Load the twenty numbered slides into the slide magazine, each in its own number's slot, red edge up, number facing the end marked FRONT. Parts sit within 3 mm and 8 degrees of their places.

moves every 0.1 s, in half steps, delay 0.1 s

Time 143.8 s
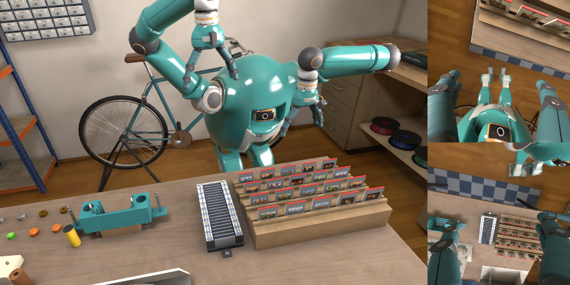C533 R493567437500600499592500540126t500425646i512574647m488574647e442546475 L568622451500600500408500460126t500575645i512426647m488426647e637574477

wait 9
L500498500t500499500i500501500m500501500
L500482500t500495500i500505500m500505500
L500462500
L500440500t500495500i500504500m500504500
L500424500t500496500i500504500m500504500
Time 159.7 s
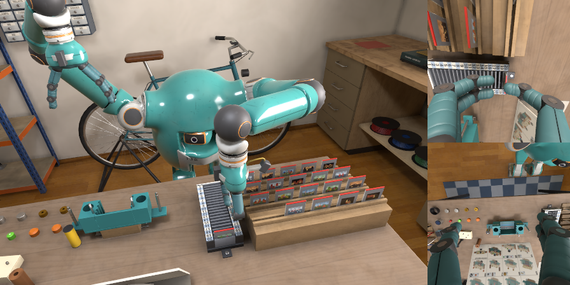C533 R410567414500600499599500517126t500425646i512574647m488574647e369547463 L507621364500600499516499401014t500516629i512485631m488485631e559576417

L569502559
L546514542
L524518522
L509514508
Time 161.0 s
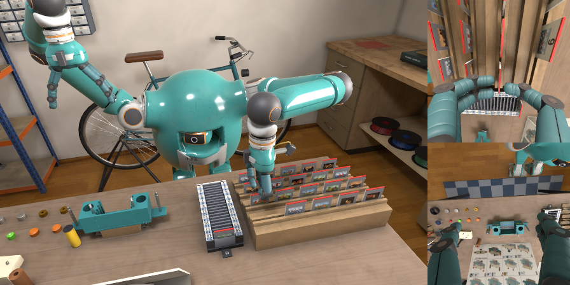C533 R410567414500600499599500517126t500425646i512574647m488574647e369547463 L522623378500600500517500401014t500516629i512485631m488485631e578576426

L500522497i500505500m500505500
L500508500t500496500i500505500m500505500
L500504500t500497500i500505500m500505500
Lt500497500i500505500m500505500
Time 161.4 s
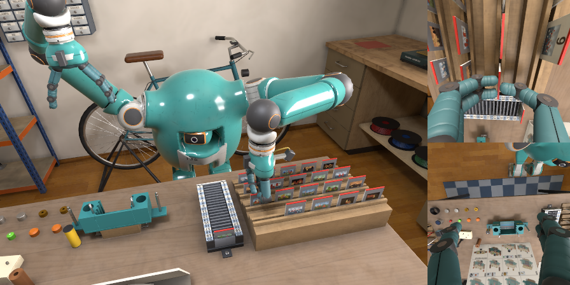C533 R410567414500600499599500517126t500425646i512574647m488574647e369546463 L522627377500600500517500401001t500510630i512491631m488491631e578577426

Lt500498498i500503498m500503498
L500498500t500493494i500505495m500505495
L500488500t500489492i500508494m500508494
L497472500500502500500t500490493
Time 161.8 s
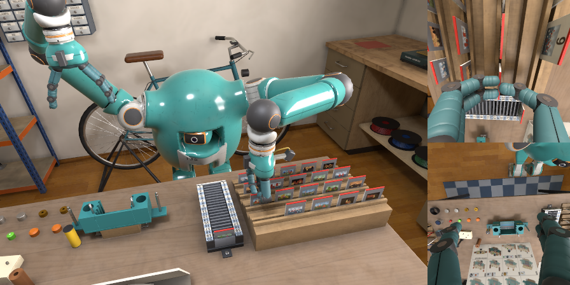C533 R410567414500600499599500517126t500425646i512574647m488574647e369546463 L522627377500600500517500401000t500509628i512493630m488493630e578577426

L489460502t500490494i500508496m500509496
L473456502
L442462503
L413476506i500509495
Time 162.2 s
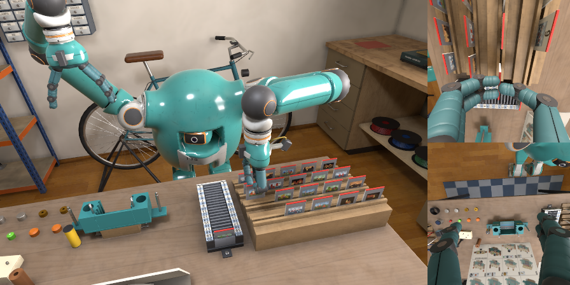C533 R410567414500600499599500517126t500425646i512574647m488574647e369546463 L518618378500600500516500401000t500508629i512493630m488494630e575574426

L400494507
L405512505
L430532505
L460544503
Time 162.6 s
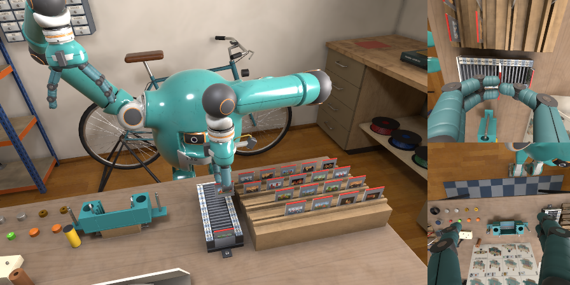C533 R410567414500600499599500517126t500425646i512574647m488574647e369546463 L497618379500600500516500401000t500509629i512494630m488494630e561572419

L486540502
L496530501
L500518500
L500510500
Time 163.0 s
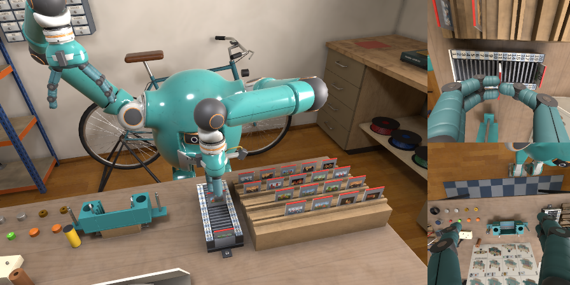C533 R410567414500600499599500517126t500425646i512574647m488574647e369546463 L494626379500600500516500401000t500509629i512494630m488494630e558575417

hold
L502502499
hold
hold
hold
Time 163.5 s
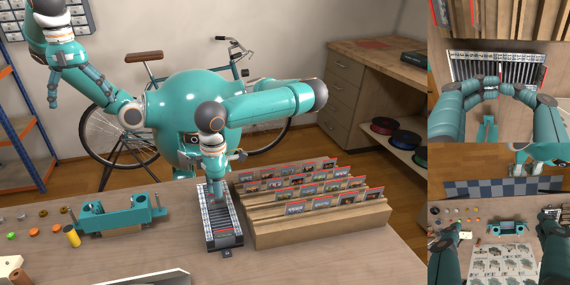C533 R410567414500600499599500517126t500425646i512574647m488574647e369546463 L494627379500600500516500401000t500509629i512494630m488494630e558576417

L501504502
L501510502
L500514500
L500514500
L500516500e500500500
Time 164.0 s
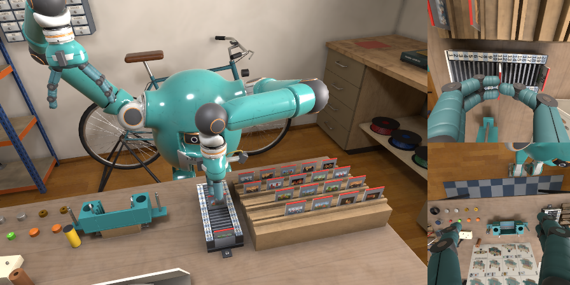C533 R410567414500600499599500517126t500425646i512574647m488574647e369546463 L494629379500600500516500401000t500509629i512494630m488494630e559577417

L500520500
L500522500
L502522499
L502516499
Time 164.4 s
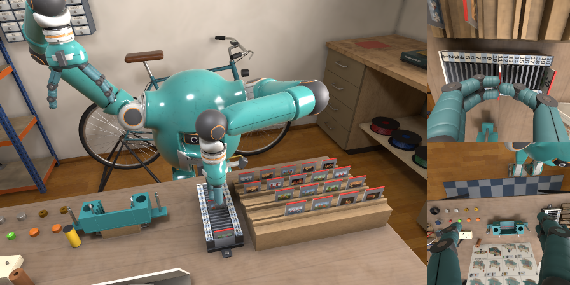C533 R410567414500600499599500517126t500425646i512574647m488574647e369547463 L494633379500600500516500401000t500509629i512494630m488494630e559578416

L500508500
L500504500
hold
hold
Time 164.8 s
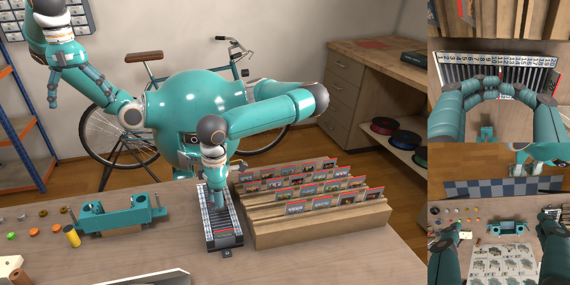C533 R410567414500600499599500517126t500425646i512574647m488574647e369547463 L494635379500600500516500401000t500509629i512494630m488494630e559579416

hold
Lt500495497i500504498m500505497
L500502500t500499500i500501500m500501500
Lt500502500i500499500m500499500
Lt500503500i500497500m500497500
L500498500t500504499i500496499m500496499
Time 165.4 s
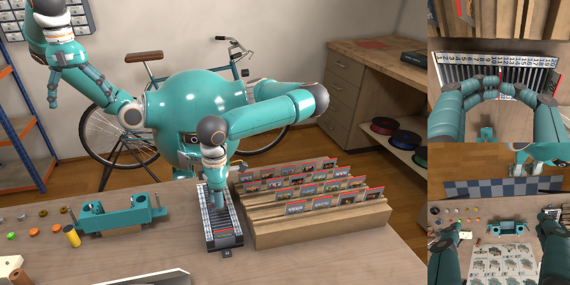C533 R410567414500600499599500517126t500425646i512574647m488574647e369547463 L494636379500600500516500401000t500510629i512493631m488493631e559579416

L500492500t500506500i500493500m500493500
L501478502t500504500
L507462505
L525444513
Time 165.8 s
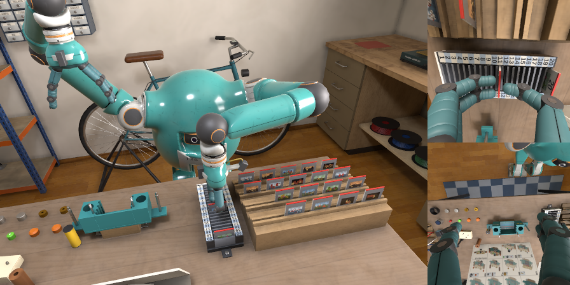C533 R410567414500600499599500517126t500425646i512574647m488574647e369547463 L495634379500600500516500401012t500516629i512487631m488487631e559578416

L546434526
L571448539
L584474549
L583504547
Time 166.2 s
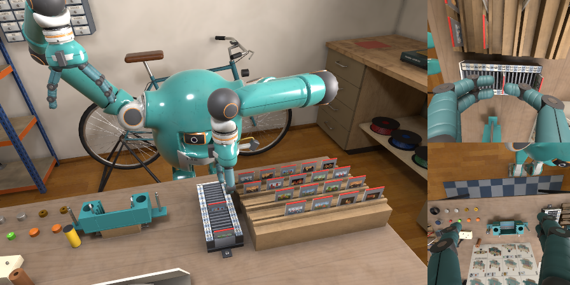C533 R410567414500600499599500517126t500425646i512574647m488574647e369547463 L504621384500600499516499401014t500516629i512485631m488485631e568573422

L572524541
L545532525
L518528511e519504513
L504520502e507500505
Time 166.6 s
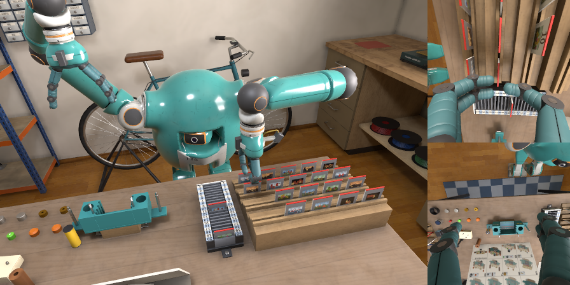C533 R410567414500600499599500517126t500425646i512574647m488574647e369547463 L519625393500600499516499401014t500516629i512485631m488485631e583575431

L500508500
L500506500
hold
hold
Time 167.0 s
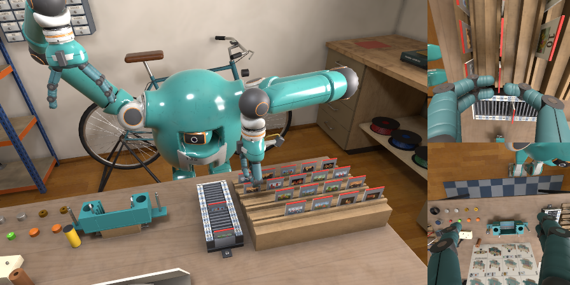C533 R410567414500600499599500517126t500425646i512574647m488574647e369546463 L519628393500600500516500401014t500516629i512485631m488485631e584575431

hold
hold
L500502500t500499501i500501500m500501500
L500512500t500495501i500505500m500505500
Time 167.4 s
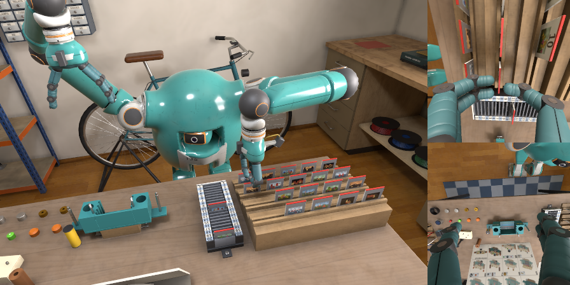C533 R410567414500600499599500517126t500425646i512574647m488574647e369546463 L519628393500600500516500401014t500516629i512485631m488485631e584575431

L500522500t500495500
L502520499t500495500i500505500m500505500
L500512500t500496500i500505500m500505500
L500504500t500496500i500505500m500505500
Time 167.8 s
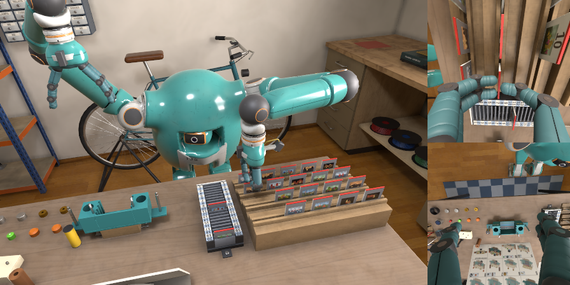C533 R410567414500600499599500517126t500425646i512574647m488574647e369546463 L519632393500600500516500401003t500511630i512490631m488490631e584577431

Lt500501500i500503500m500502500
Lt500497497i500503498m500503498
L500498500t500492494i500506495m500506495
L500486500t500489492i500508494m500508494
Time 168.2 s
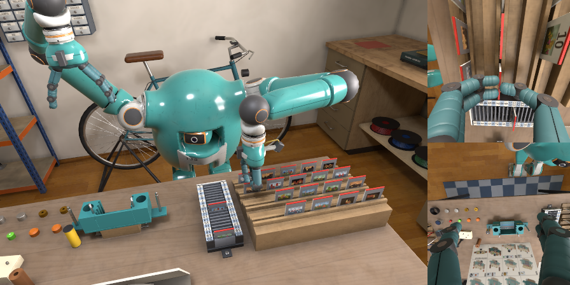C533 R410567414500600499599500517126t500425646i512574647m488574647e369546463 L519632393500600500516500401000t500510629i512493631m488493631e584577431

L499468498
L496452495t500490494i500508496m500509496
L491440489
L475432468
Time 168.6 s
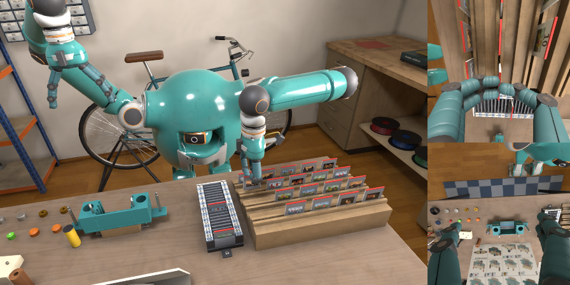C533 R410567414500600499599500517126t500425646i512574647m488574647e369546463 L519624393500600500516500401000t500508628i512493630m488494630e583575431

L457432444m500509495
L443450428
L435476418
L436506416
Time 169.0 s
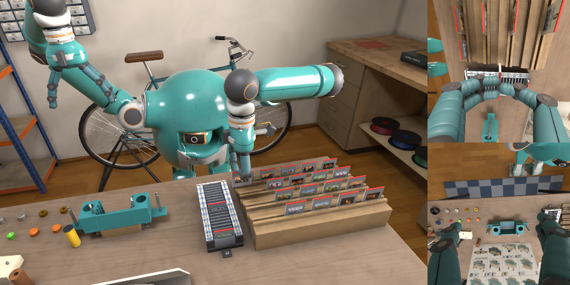C533 R410567414500600499599500517126t500425646i512574647m488574647e369546463 L509611380500600500516500401000t500508629i512494630m488494630e570570425

L441528422
L456552443
L473564465
L490558482
